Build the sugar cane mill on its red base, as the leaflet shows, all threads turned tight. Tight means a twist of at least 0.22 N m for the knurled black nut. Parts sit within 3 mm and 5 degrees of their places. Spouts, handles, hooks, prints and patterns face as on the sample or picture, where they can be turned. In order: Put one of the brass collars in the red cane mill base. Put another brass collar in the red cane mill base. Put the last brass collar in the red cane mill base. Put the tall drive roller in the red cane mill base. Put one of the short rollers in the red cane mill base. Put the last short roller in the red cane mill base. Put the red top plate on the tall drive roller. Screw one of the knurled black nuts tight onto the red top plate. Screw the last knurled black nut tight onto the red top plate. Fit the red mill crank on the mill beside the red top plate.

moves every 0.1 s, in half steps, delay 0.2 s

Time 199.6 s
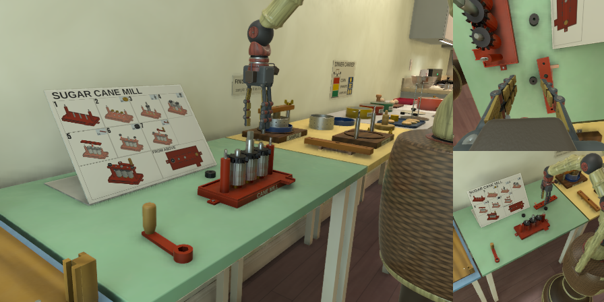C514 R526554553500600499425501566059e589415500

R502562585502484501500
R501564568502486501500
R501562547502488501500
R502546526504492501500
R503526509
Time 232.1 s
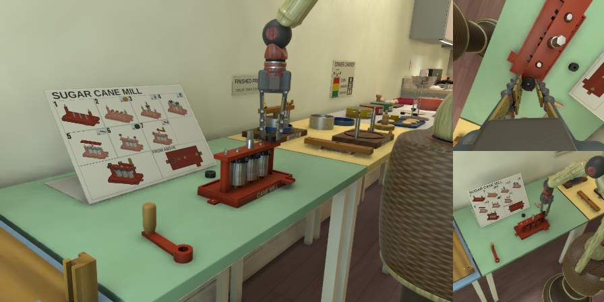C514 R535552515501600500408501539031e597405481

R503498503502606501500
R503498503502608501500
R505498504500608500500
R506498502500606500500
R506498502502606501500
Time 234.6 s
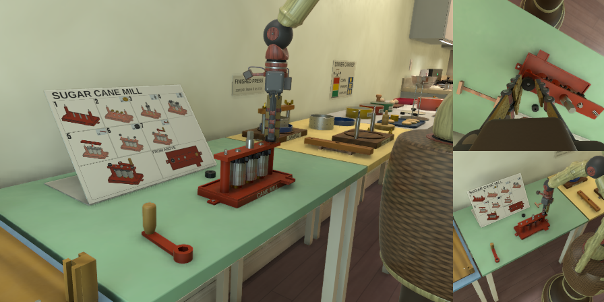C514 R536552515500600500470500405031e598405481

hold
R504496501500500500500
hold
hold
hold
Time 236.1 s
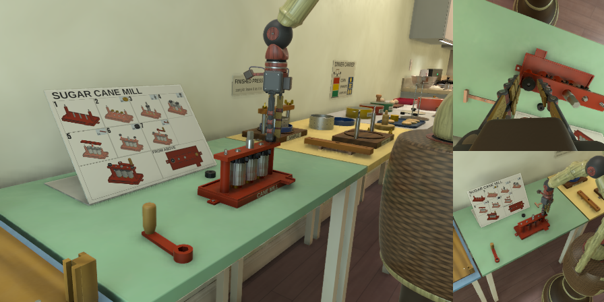C514 R536552515501600500477500403041e597405481

R504496501500410500500
R504496501500398500500
R504496501500394500500
R502496501500394500500
R501498503498394499500
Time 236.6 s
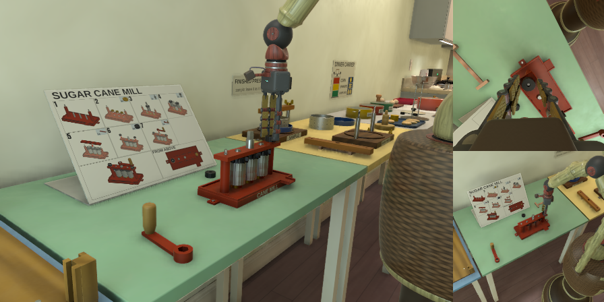C514 R536552515500600500550500413041e598405481

R501498503498394499500
R502496501500394500500
R502496501500394500500
R503496499500394500500
R502498501500394500500
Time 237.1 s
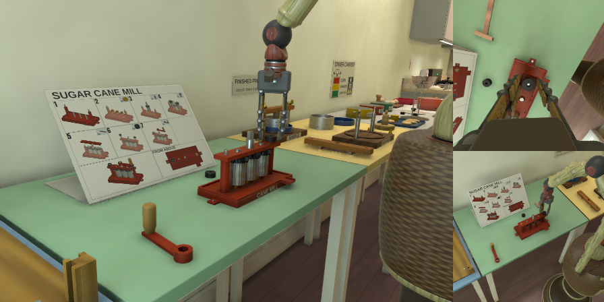C514 R536552516501600500600499493041e597405481

R502498501500394500500
R502496501500394500500
R503496499500394500500
R503496499500394500500
R503498499500394500500
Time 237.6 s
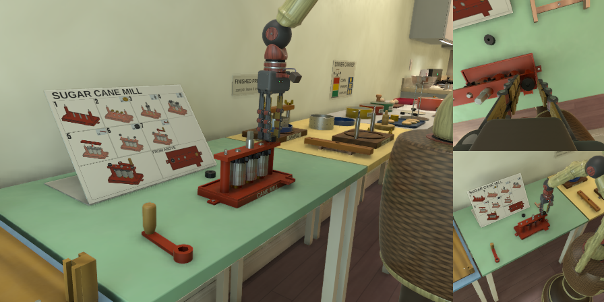C514 R535552516500600500554500584041e597405481

R503496499500394500500
R503498499500394500500
R503496499500394500500
R503496499500394500500
R503496499500394500500
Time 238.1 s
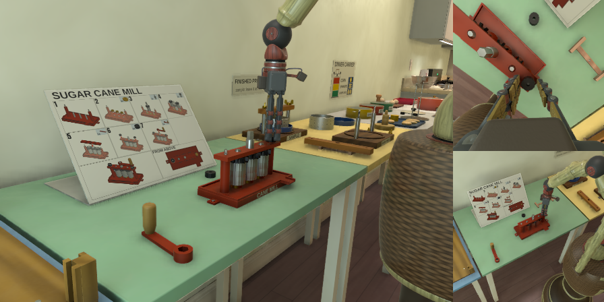C514 R535552515500600500461500592041e597405481

R505498497500394500500
R505498497500394500500
R504496499500394500500
R504496499500394500500
R504496499500394500500
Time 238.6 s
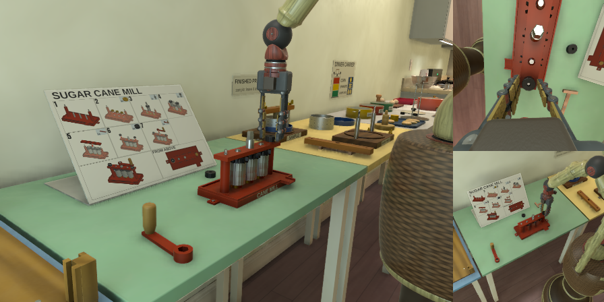C514 R536552515500600500404500529041e597405481

R504496499500394500500
R504496501500394500500
R504498501500404500500
R504498501500422500500
R504496501500450500500
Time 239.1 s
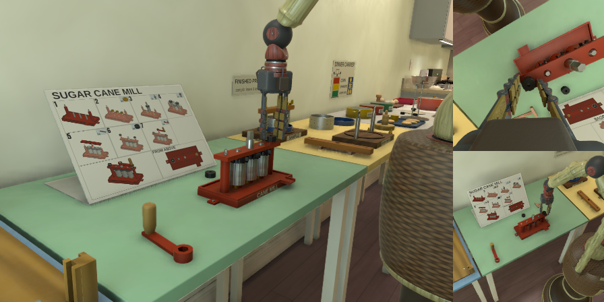C514 R536552515501600500425501434041e597405481

R504496499500478500500
hold
hold
R502496501499500502484
hold
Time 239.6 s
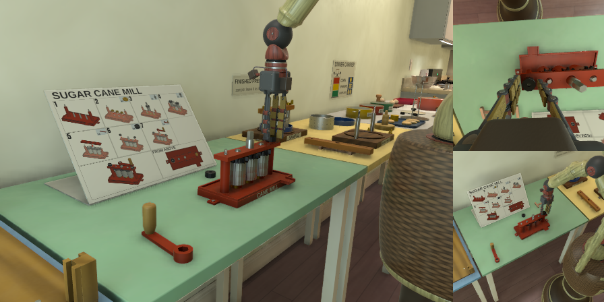C514 R536552515501600500436501423041e597404481

hold
hold
hold
hold
hold
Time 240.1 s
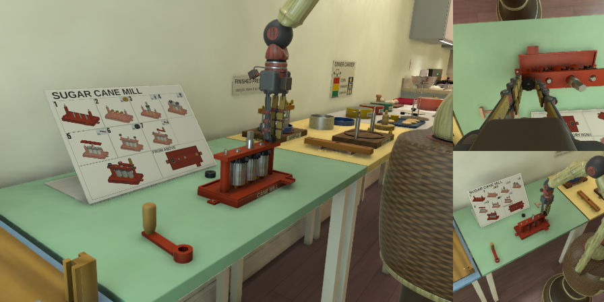C514 R536552515500600500436500423031e598404481

hold
hold
R504496501500516500500
R504496501500542500500
R502498501500570500500
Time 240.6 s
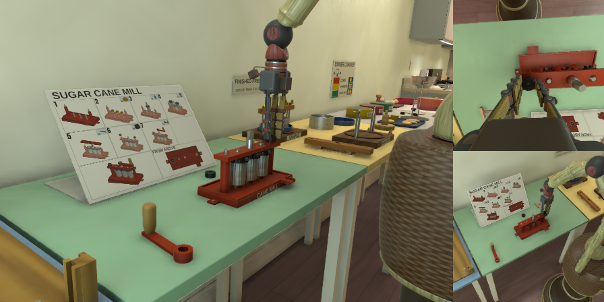C514 R536552515500600500433500426031e598404481

R502498501500590500500
R502498501500602500500
R502498501500606500500
R502498501500606500500
R502498501500606500500
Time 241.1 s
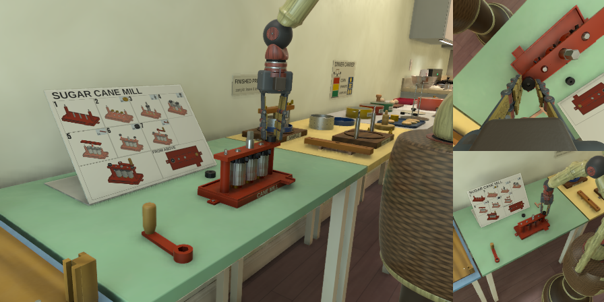C514 R536552515500600500400500497031e597405481

R503498503500606500500
R503498503500606500500
R503498503500606500500
R503498503500606500500
R503498503500606500500
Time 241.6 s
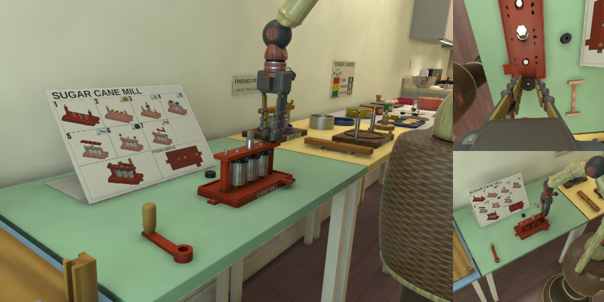C514 R535552515500600500441500580031e597405481

R503498503500606500500
R505498504500606500500
R505498504500606500500
R506498502500606500500
R506498502500606500500
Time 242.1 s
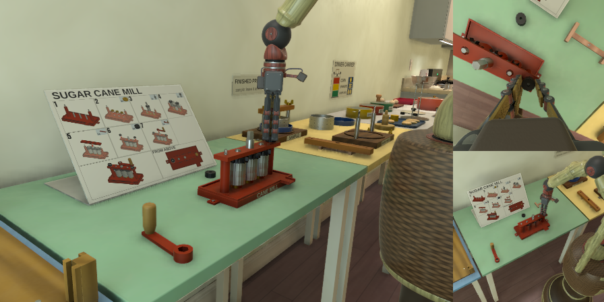C514 R535552515501600500533500594031e597405481

R506498502500606500500
R506496502500606500500
R506496502500608500500
R506496502502606501500
R506496500502606501500
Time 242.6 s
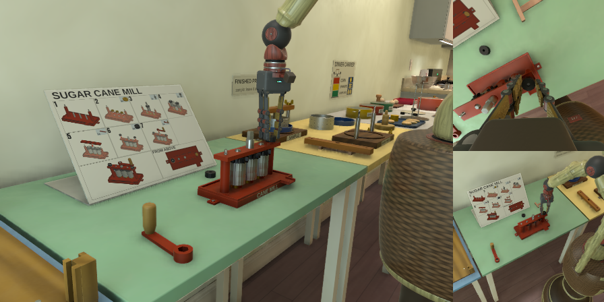C514 R535552516501600500597499526031e597405481

R506498500500606500500
R506498500500606500500
R506498500500606500500
R504498499500606500500
R504496499502606501500
